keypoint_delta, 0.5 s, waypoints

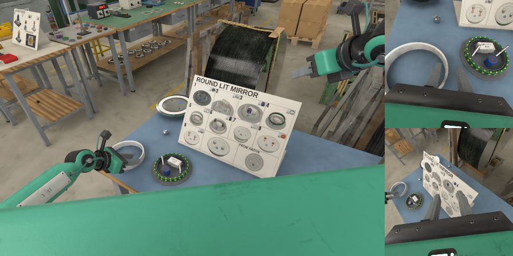R 278 263 538, -29 63 73, 93 0 37, 36. L -242 638 598, 56 59 59, 72 0 -69, 32. Base. Camera 686, -1 63 77, 100 2 0

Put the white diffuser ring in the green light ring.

R500500500 L504517506 B500500500
